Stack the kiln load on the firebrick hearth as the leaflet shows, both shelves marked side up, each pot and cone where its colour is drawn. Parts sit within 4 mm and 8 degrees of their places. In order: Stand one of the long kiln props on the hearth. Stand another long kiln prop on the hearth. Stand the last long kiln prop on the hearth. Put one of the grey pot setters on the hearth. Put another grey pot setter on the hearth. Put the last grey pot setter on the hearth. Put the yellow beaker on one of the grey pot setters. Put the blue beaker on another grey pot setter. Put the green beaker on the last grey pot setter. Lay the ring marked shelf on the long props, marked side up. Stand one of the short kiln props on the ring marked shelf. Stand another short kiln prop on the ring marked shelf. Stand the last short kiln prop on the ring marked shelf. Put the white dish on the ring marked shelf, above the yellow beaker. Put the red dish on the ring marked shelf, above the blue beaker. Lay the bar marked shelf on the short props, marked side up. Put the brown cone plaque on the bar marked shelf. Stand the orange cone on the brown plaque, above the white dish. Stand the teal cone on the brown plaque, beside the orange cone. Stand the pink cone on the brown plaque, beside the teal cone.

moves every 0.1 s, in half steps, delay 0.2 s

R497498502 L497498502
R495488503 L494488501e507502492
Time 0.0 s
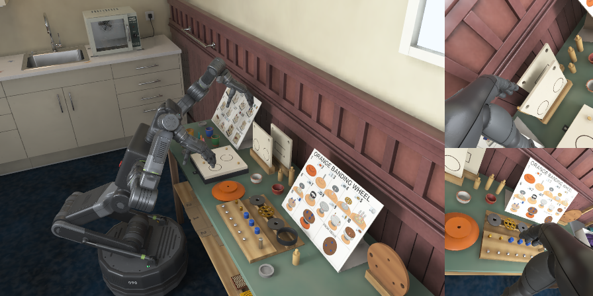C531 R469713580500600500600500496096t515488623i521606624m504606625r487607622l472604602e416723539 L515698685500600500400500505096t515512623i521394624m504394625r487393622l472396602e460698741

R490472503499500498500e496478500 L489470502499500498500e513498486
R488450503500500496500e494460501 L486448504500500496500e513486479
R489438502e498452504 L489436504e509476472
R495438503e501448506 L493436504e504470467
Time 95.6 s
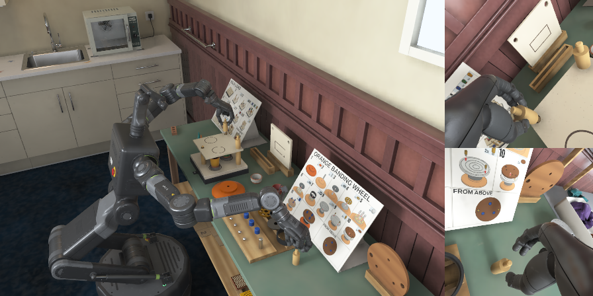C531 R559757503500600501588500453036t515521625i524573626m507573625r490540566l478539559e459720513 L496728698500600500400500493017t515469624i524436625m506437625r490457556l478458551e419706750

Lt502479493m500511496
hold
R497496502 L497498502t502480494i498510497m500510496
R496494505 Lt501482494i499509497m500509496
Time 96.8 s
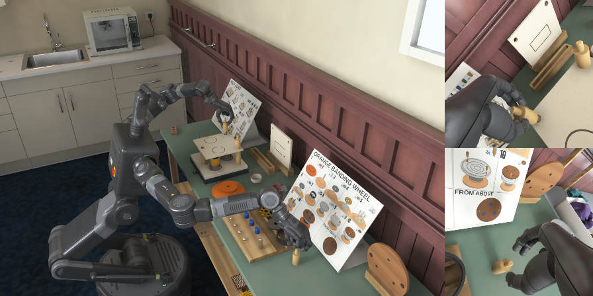C531 R559756504500600501588500453036t515521625i524573626m507573625r490540566l478539559e459720513 L496728698500600500400500493017t515469624i523436625m506437625r490457556l478458551e419706750

R498500501t500502500i500497500m500498501 L498512501
R498516501t500504499i499497499m500499500 L497512499
R498534501498500501500t501512498i499494499m500495499r500500498l501500499 L497512502
R496548500t500501500i500499500m500499500r500500501l501500500 L498512501
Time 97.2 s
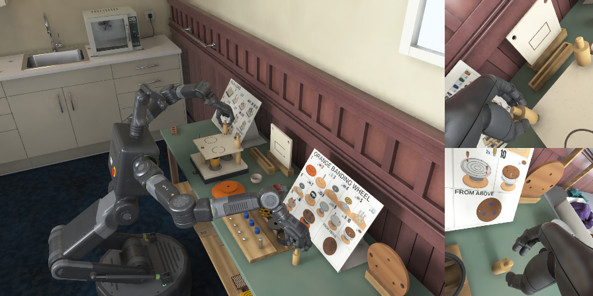C531 R559757504500600501588500453034t515522625i524571626m507572626r490540566l478539559e459720513 L496731698500600500400500493017t515469624i524436625m506437625r490457556l478458551e419707751

R497548502t500499500i500500501m500498500r500500501 L498510501t501484495i499508498m500508497
R498536501t499501501i500497501m500496501 L498506501t500494498i500503499m500503499
R498520501t500503500i500495500m500495500 L497502502t500501500i500499500m500499500
Ri500494499m500495500 Lt500501500m500499500
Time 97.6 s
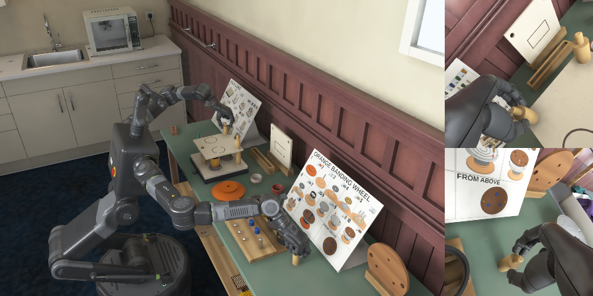C531 R559766504500600500588500453028t515526624i524569626m507569625r490540566l479539559e458722513 L496733698500600500400500493017t515469624i524436625m506436625r490457556l478458551e419708751

R497500502t500502499m500498499 Lt500501500i499498500m500498500
Rt501515496i499492498m499493497r500500498l500500499 Lt500502500i500498500m500498500
Rt503526491i498487496m499489495r500500497l500500497 Lt500506500i500495500m500495500r500501501l500500501
Rt503531487i498484494m499486494 Li500494500m500495500r500502503l501502503
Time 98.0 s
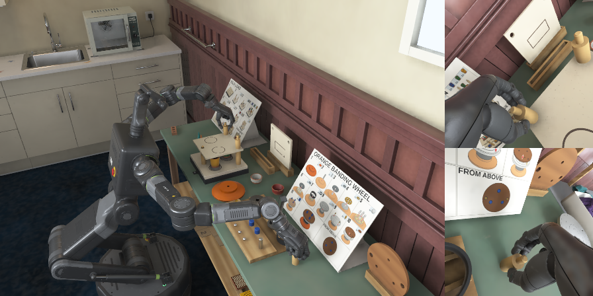C531 R559768504500600500588500453021t515528624i524564625m507565625r490540566l479539559e458722513 L496734699500600500400500493022t515471624i524434625m506434625r490457556l478458551e419709751

Rt503529488r500500497 Li500497500r501503504l501503504
Rt503527489r500500497l501501498 Lr500502506l500501504
R498486501t502524491i497486495m500488495l501501498 L497486499l500500503
R496466505t502522492i497487496m500489496r500500497l500501498 L497464499r500500504l500500503
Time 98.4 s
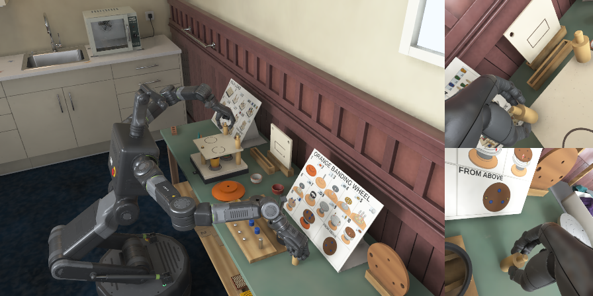C531 R559769504500600500588500453016t515532623i525563625m506564624r490540562l479539556e458722513 L496734699500600500400500493032t515476624i524429625m506429625r490459560l479461554e419709751

R490446515t502520493i498489497m500490497l500500498 L503442494496498498500
R476438535500498500500t502518494m500491497r500500497l500500498 L513432483490496494500r500500502
R462440554500494500500t502519493l500501498 L536438474479492491500t500498500m500501500r500500502l501500502
R451444575500488500500r500501498l500501498 L567448475466486485500t501493499i500503500m500504499r500499500l501500500e528496477
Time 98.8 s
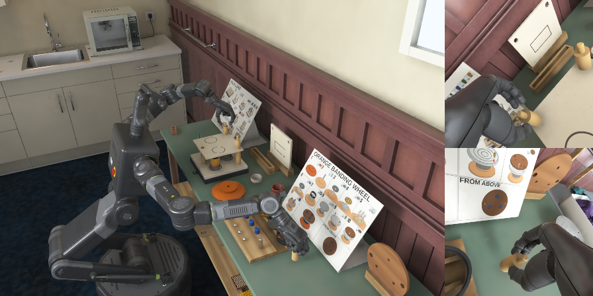C531 R558762506500600500588500453017t515531624i524564625m506564625r490540559l479540554e458722512 L497726698500600499400500492032t515477624i524429625m506429625r490460564l478461558e419706750

R444450586500484500500m499490496 L590464484455480482500t500498500i500501500m500501500r500500501l501500501e533510476
R440454595500478500500 L605474494450478478500t500502500
R437456599500474500500t501519494r499501499 L611484500447478477500
R436464600501472502500 L614496505447478477500
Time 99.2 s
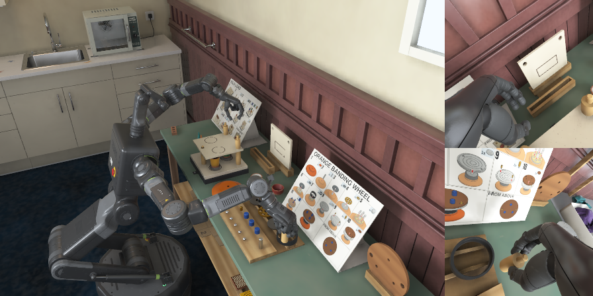C531 R549752520501600500592499461017t516531624i524564625m506564625r491541557l479541552e453724509 L512717692511596475402506481027t515473624i524431625m506431625r490460566l479461559e425705746

R437466602501472502500 L615502507446478476500
R438468603501472502500m500491497r500502499 L613508508446478476500e538552471
R438470603501472502500t501518494i498490497m500492497 L608518507452478477500e538550466
R437470602501472502500 L599524503457480479500e538546462
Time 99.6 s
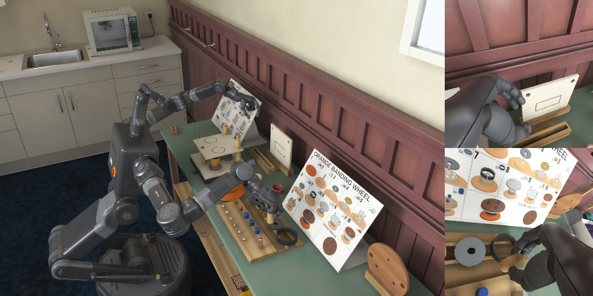C531 R537745540501600499598499478017t515531624i524563625m506563625r490542556l478541551e449725507 L535716692530579447407510464031t515477624i524430625m506430625r490460566l479461559e432713741

R436472604501470502500t501517495 L582532498468486484500
R436474604501472502500t501516495i498491497m500493497 L555534496481492490500
R435474607501472502500 L531528494490496494500
R437476606501472502500 L511514496
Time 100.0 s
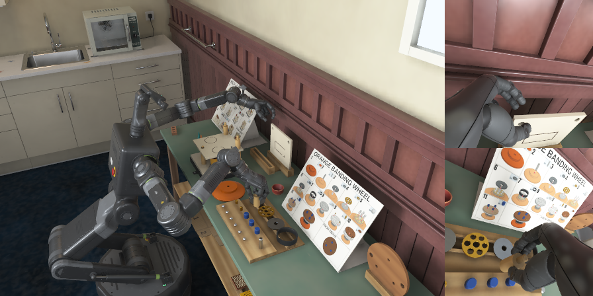C531 R525740560501600499600499497017t515531624i524563625m506563625r490543556l478541551e450724508 L554720691544559432413509452031t515477624i524430625m506430625r490460566l479461559e439722734

R438476608501470502500e528464521 L502504499499498498500
R439478605501472502500t501518494i498490497m500492497e529456522
R439478605500472500500e531448526
R439480605500472500500e538450533
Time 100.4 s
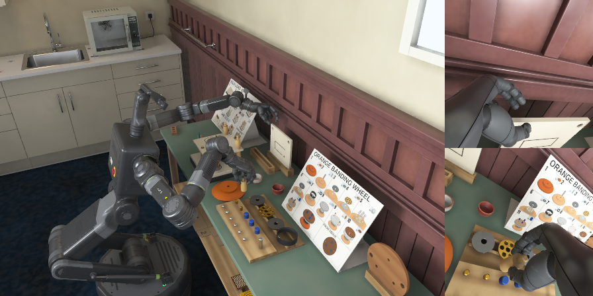C531 R513736580500600500599500516017t515531624i524563625m506563625r490543556l478541551e455719511 L558723690546556431414509450031t515477624i524430625m506430625r490460566l479461559e441725731

R439480605501472502500e540446541
R439480605503472501500
R439482605503472501500
R439482605500472500500 L496496500
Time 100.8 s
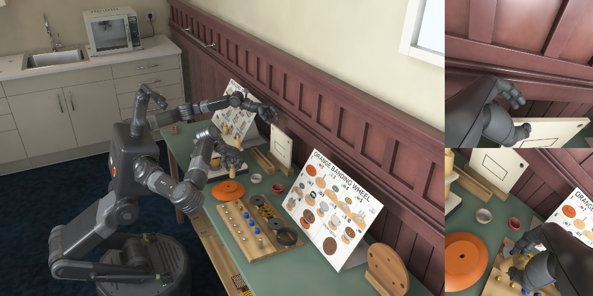C531 R501732601500600499594500534017t515531624i523563625m506563625r490543556l478541551e462709517 L558723690546557432414510450031t515477624i524430625m506430625r490460566l479461559e441725731

R440484604500472500500e540440569
R441484606500472500500e536438574
R439484605503472501500e533444580
R440484607503472501500e533448588
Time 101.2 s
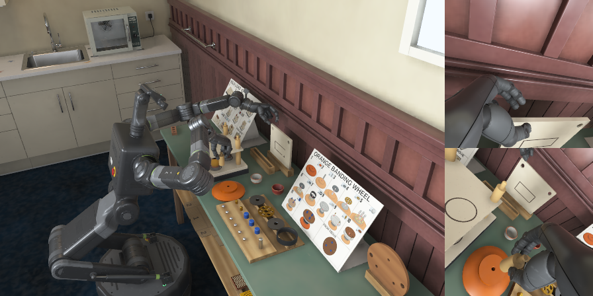C531 R490730622500600499586500552017t515531624i523563625m506563625r490543556l478541551e470697529 L557723690546557432414510450031t515477624i524430625m506430625r490460566l479461559e441725731

R440488607501474502500e529450594
R441488606500476500500
R442492603500482500500
R445494599502486499500
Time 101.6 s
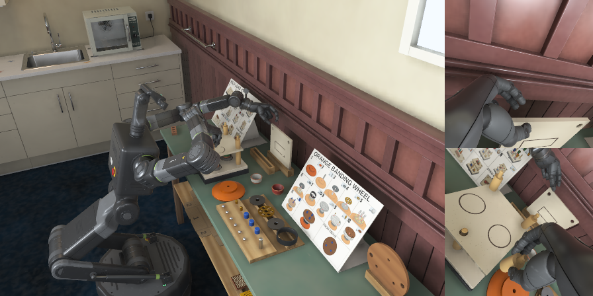C531 R478727643500600500575500566017t515531624i523563625m506563625r490543556l478541551e476686546 L557723690546557432414510450031t515477624i524430625m506430625r490460566l479461559e441725731

R451498587502492499500e505468592
R463504563e499476570
R477506539
R488502516
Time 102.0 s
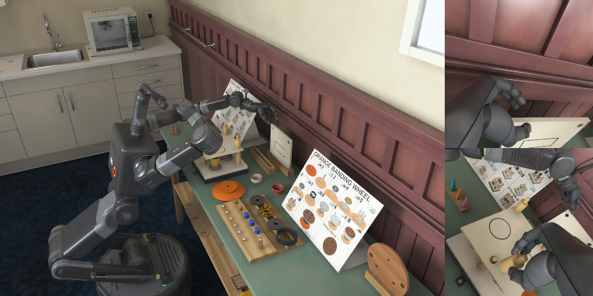C531 R468727661500600499569500573017t515531624i523563625m506563625r490543556l478541551e479678567 L557723690546557432414510450031t515477624i524430625m506430625r490460566l479461559e441725731

hold
R499498498
hold
R497498499500498500500
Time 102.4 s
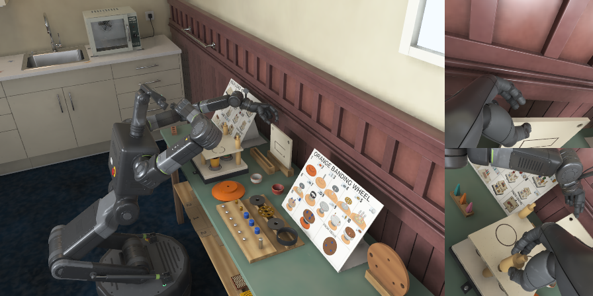C531 R466728665500600500569500572017t515531624i523563625m506563625r490543556l478541551e478676573 L557723690546557432414510450031t515477624i524430625m506430625r490460566l479461559e441725731

hold
R499500498
R500506500
R500510500
R498514501
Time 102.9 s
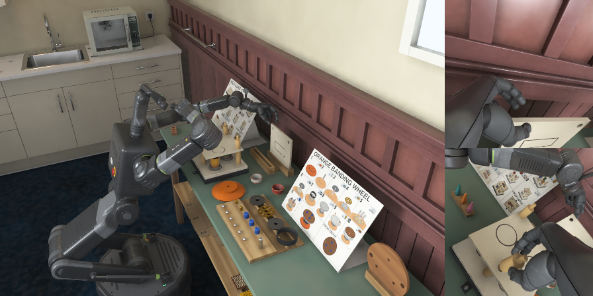C531 R466728665500600500568500573017t515531624i523563625m506563625r490543556l478541551e479676572 L557723690546557432414510450031t515477624i524430625m506430625r490460566l479461559e441725731

R497514499
R497514499
R497512499
R498510501
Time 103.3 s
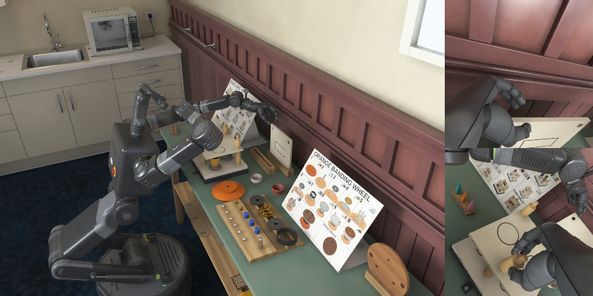C531 R467731665500600500568500573017t515531624i523563625m506563625r490543556l478541551e479677573 L557723690546557432414510450031t515477624i524430625m506430625r490460566l479461559e441725731

R498508501t500510497i499494498m500495498
Rt500501500i500499500m500499500
Rt500499500i500501500m500501500
Rt500499500i500502500m500502500
